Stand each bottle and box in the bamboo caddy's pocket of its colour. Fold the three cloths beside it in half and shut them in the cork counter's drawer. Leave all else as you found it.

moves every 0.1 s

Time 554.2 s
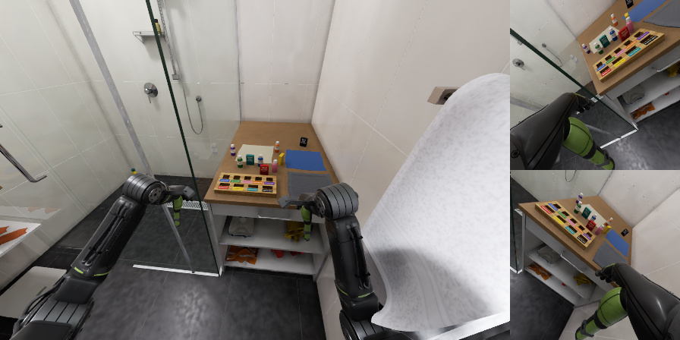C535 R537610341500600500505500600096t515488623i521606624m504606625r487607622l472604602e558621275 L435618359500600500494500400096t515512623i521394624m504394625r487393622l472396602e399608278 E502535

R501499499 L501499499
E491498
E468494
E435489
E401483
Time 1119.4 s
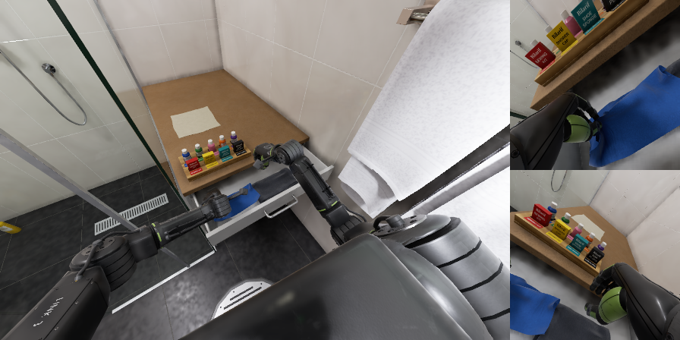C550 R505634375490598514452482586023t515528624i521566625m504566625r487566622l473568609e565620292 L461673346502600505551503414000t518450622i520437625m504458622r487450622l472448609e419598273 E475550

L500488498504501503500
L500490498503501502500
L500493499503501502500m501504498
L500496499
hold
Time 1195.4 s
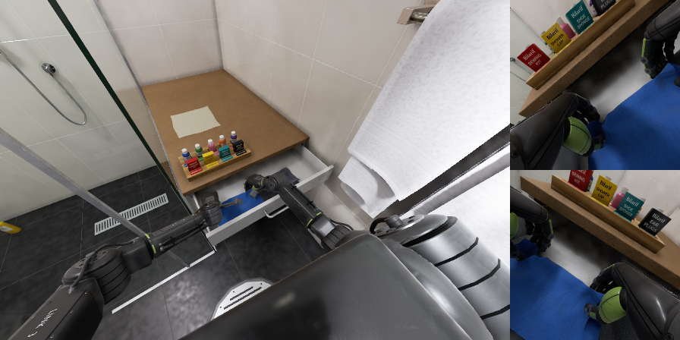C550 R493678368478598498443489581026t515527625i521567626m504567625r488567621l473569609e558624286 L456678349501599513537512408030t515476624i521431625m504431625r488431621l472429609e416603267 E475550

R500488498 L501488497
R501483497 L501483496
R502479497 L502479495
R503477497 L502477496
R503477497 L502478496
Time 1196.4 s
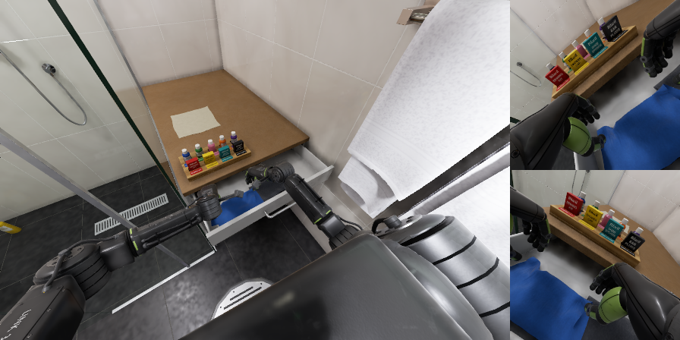C550 R495660366478598498443489581026t515527625i521567626m504567625r488567621l473569609e564623286 L459660346501599513537512408030t515476624i521431625m504431625r488431621l472429609e408597268 E475550

hold
hold
hold
R501497500 L500499499500504501500
R504494501501500499500 L502499500500508501500
R506492501 L503500500500512501500
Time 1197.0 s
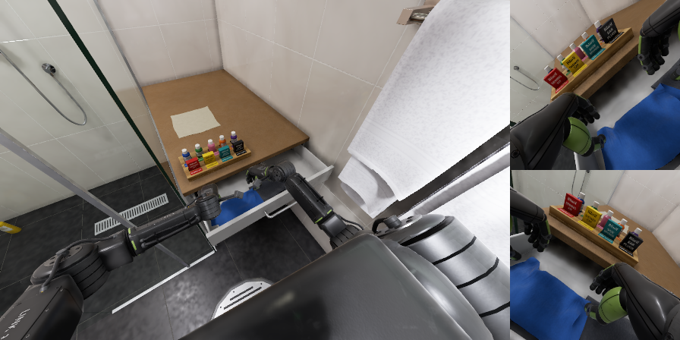C550 R496659366479598498443489581026t515527625i521567626m504567625r488567621l473569609e565623286 L459660346501599513531512406030t515476624i521431625m504431625r488431621l472429609e408596268 E475550

R508491501501501499500 L504500500500515501500
R509491501502501499500 L505500500500516500500
R509491502 L505499501500516500500e492490503
R509491502501500499500 L504500501500516501500e493489504
R509490502501501499500 L504500501500517501500e494489503
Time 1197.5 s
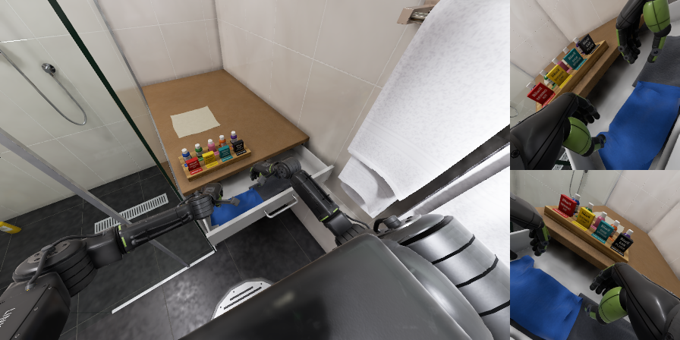C550 R501655367480598501444488582026t515527625i521567626m504567625r488567621l473569609e568621286 L462660346503599512505512401030t515476624i521431625m504431625r488431621l472429609e403592269 E475550

R509490502502501499500 L505499500500517500500e495489504
R508491501502500498500 L504499501500516500500
R508491501 L504500500500516501500
R509491502501501499500 L505499500500516501500
R509491502502501499500 L505499501500516501500
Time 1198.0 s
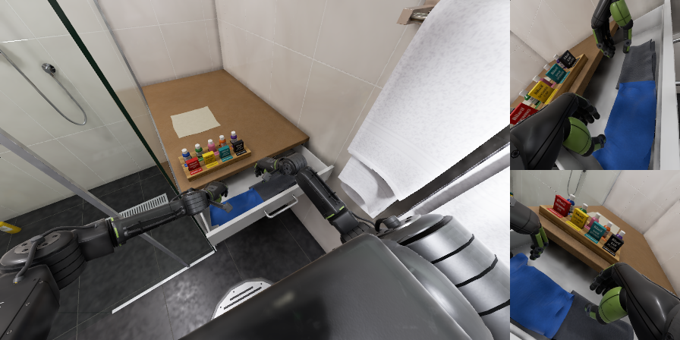C550 R506650369483598504444487582026t515527625i521567626m504567625r488567621l473569609e571620287 L465661347504599511470512405030t515476624i521431625m504431625r488431621l472429609e402586272 E475550

R509491501 L505500501500516501500
R509491501501500499500 L505500501500516500500
R509491501501501499500 L505499500500516500500
R506492501501501499500 L503498500500512501500
R504494501501500499500e499500501 L502498500500508501500
